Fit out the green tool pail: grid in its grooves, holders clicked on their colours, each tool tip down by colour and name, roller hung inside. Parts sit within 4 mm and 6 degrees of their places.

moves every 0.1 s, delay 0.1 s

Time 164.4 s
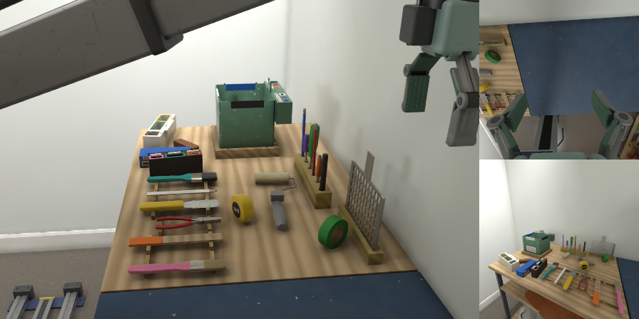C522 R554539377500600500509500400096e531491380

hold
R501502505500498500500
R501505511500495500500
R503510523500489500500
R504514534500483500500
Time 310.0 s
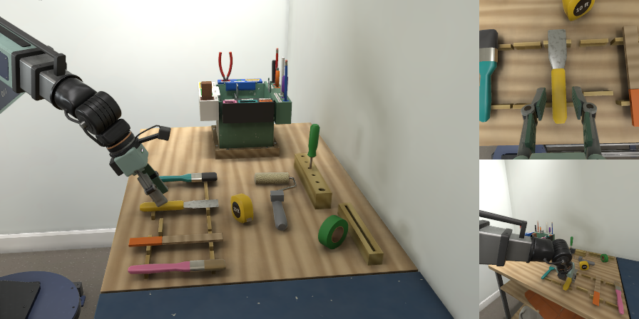C522 R457623494550586506511501401042e409567504

R510518502499500500500
R508514502
R505508501
R502503500500500500460
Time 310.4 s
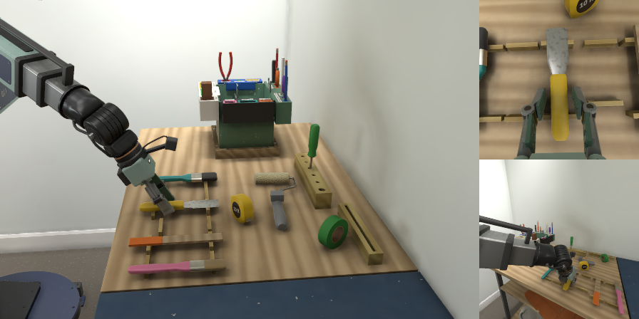C522 R460629494550586505511500401042e412571505

R501500500500500500460
R500500500500500500460
R500500500500500500471
R500499500
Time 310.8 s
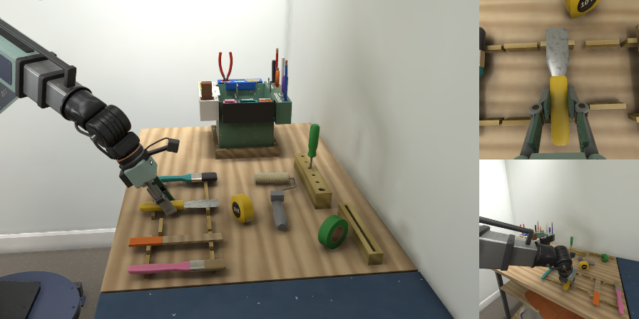C522 R460629494550586505511500401024e412572505

R500492500
R500483501501501500500
R502473507503502501500
R506466516506504502500
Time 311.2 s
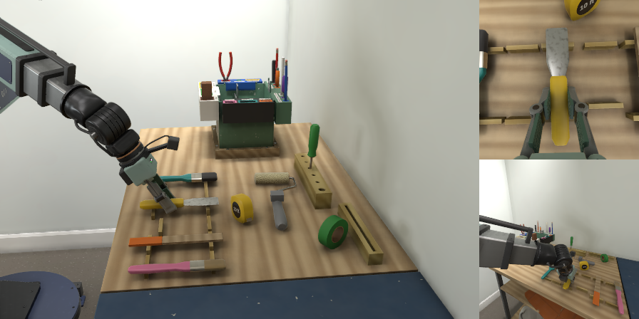C522 R460626495550586505510500400024e412568505

R512460531511508505500
R516457543516511507500
R520454552520513508500
R521453556521514508500
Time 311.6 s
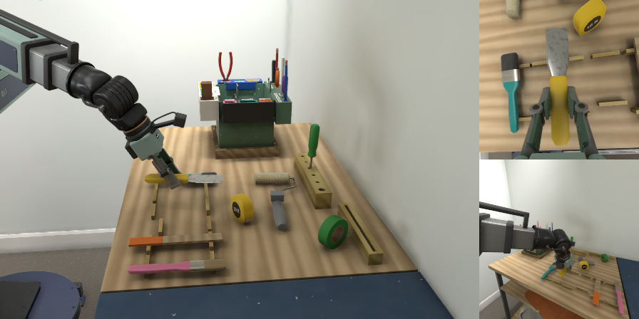C522 R465611506545588513499515401024e419554512

R522452557522514508500
R521452558522514509500
R522452557522514509500
R522453557522515509500
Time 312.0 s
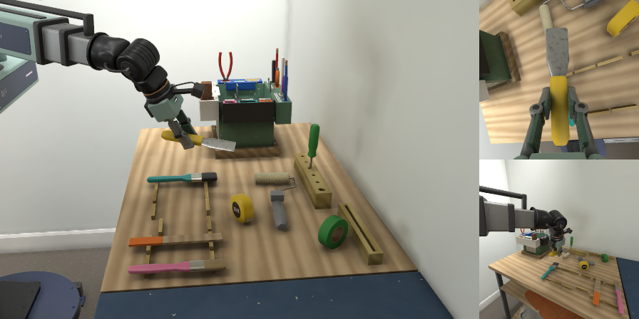C522 R472594526539588528479538410024e428541521

R522453557522515509500
R522454558522515510500
R523456560522514511500
R524460562521514513500
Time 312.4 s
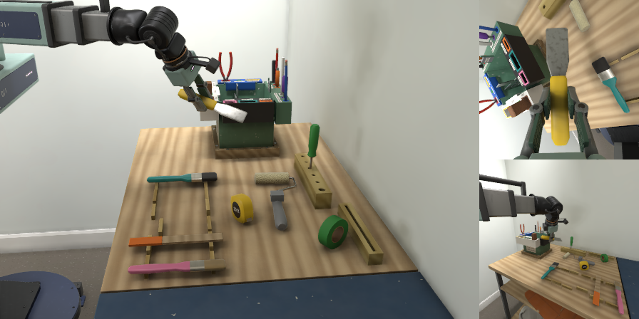C522 R480577547536583543458556428024e437530531

R525465564520513516500
R525469566519513519500
R526475568518512522500
R526479569517511524500
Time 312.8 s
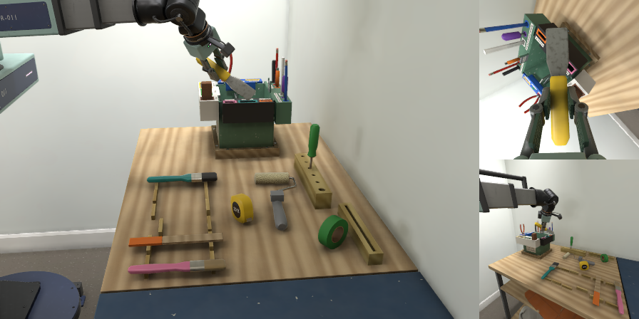C522 R489565570528577557436559451024e451522544

R526484570517510526500
R526488571516509527500
R527490571516508528500
R527491571515508529500
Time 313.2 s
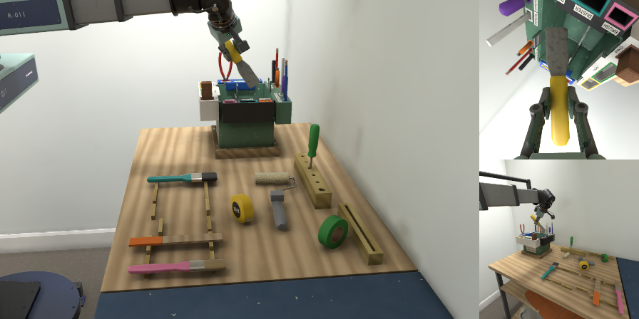C522 R499559595512571570414543471024e470521559

R527492570515508529500
R526492568515508528500
R523495561513507524500
R519500550511505520500
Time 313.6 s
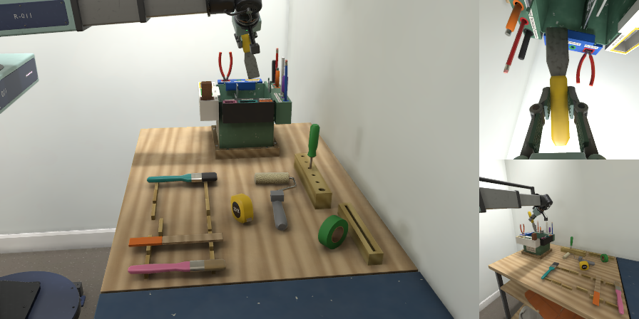C522 R508556620496558581402514485024e487525575

R512508531507503513500
R506513514504502506500
R501511504
hold
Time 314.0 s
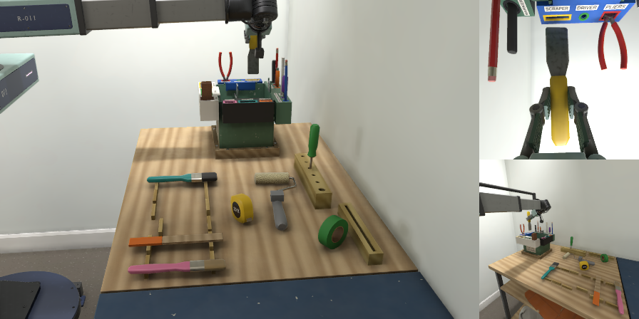C522 R512559631491550586401500489024e492531580

hold
R500500499
hold
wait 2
R500501500
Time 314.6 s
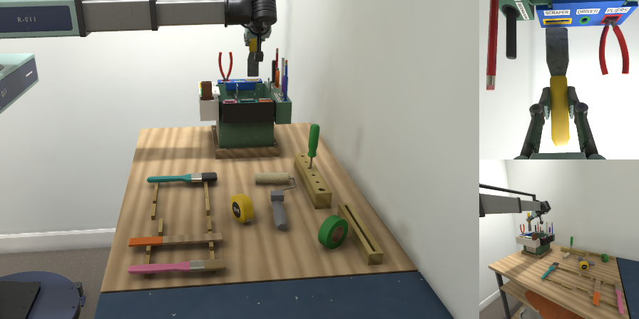C522 R512560631491550586401500490024e492531580

R499504499501500501500
R499506499
R499507499
R500507500
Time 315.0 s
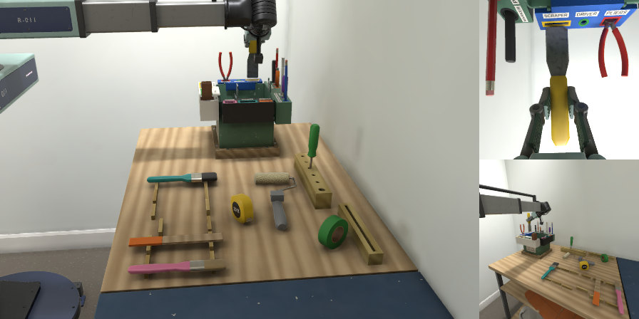C522 R512561631491549586401499490024e492533579

R500507500
R500507500
R500507500
R500500500
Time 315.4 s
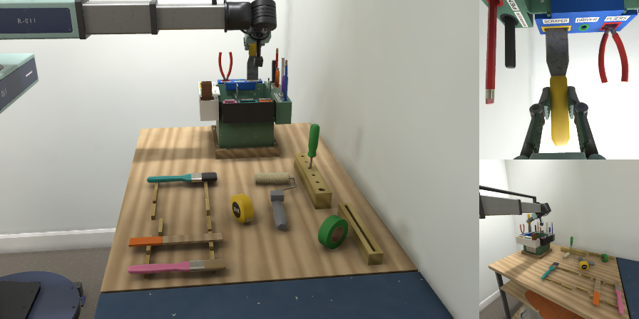C522 R512563631490549587401500489024e492535579

hold
hold
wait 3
R500496500
R500493500
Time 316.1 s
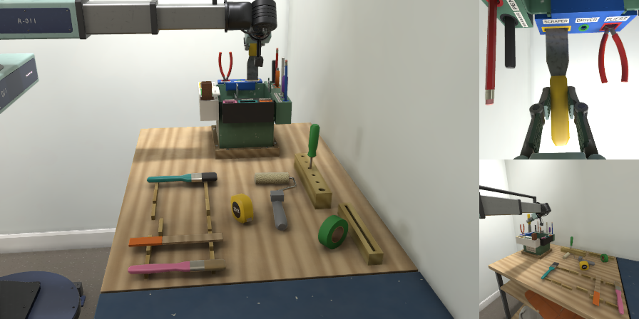C522 R512563631490550586401500489024e492535579

R500491500500501500500
R500492500
hold
R500497500
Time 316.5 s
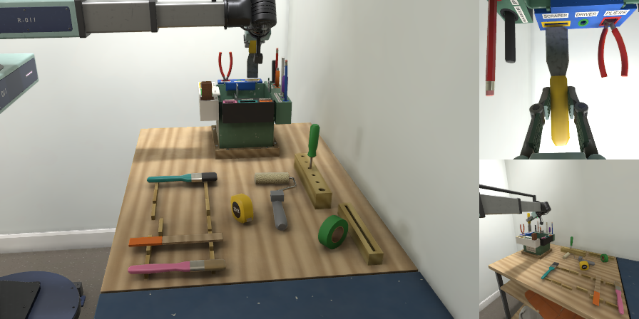C522 R512560631491550586401499490024e492532579

hold
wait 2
R500502500500499500500
R500504500500498500500
R500506500
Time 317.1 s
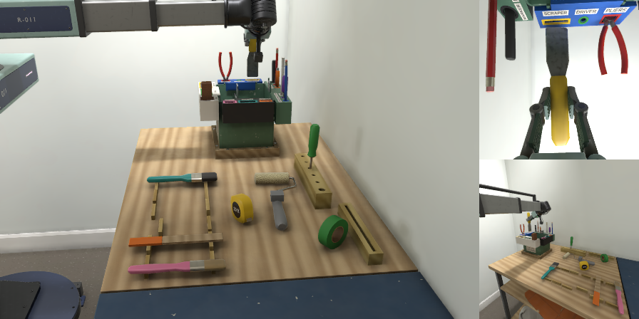C522 R512560631490550586401499489024e492532579

R500507500
R500507500
R500507500
R500507500
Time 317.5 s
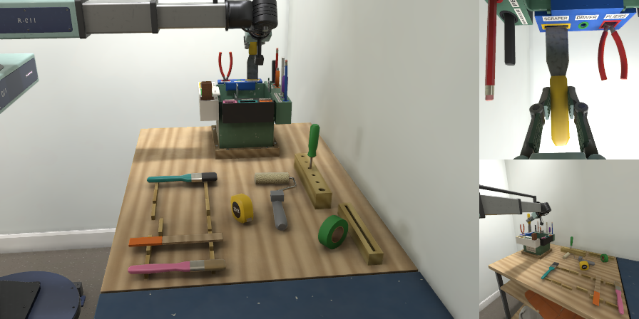C522 R512562631489550586401499488024e493534579

R500507500
R500508500
R500500500
hold
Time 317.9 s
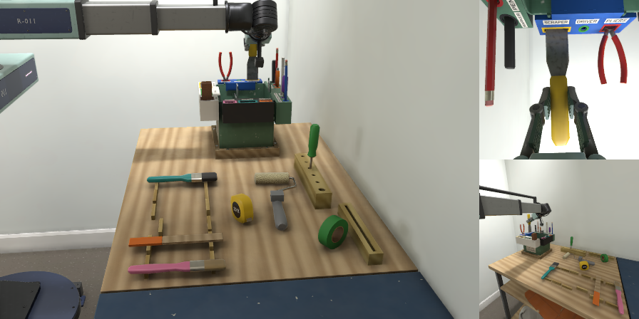C522 R512563630489549586401500487024e493535579

hold
hold
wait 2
R500496500500502500500
R500492500
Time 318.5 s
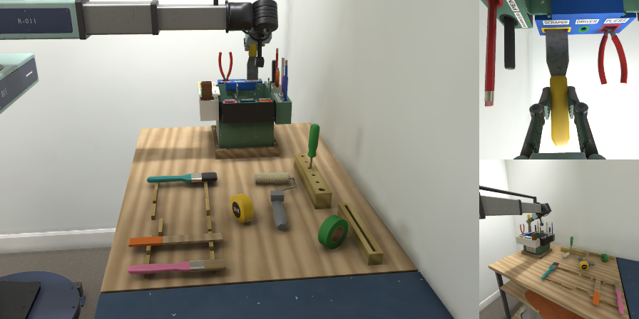C522 R512563631489550586401500487024e493535580

R500489500
R500487500
R500489501
hold
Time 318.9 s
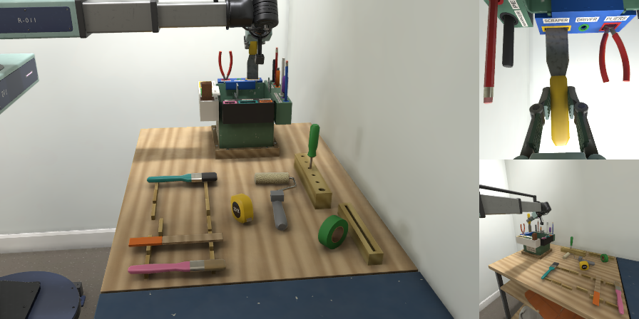C522 R512561631489550586401499488024e493532580

R500500500
R500500500500499500500
hold
hold
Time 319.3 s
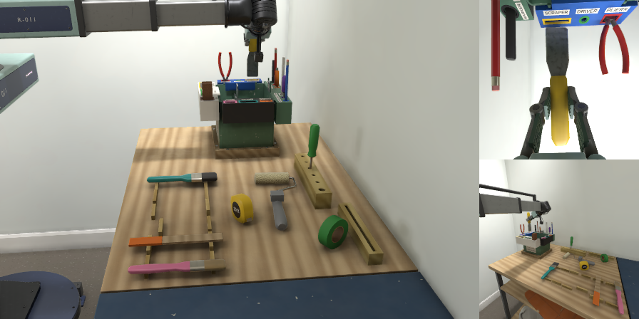C522 R512560631490550586401500489024e492532579

hold
R500501500
R499503500
R498505500500499500500
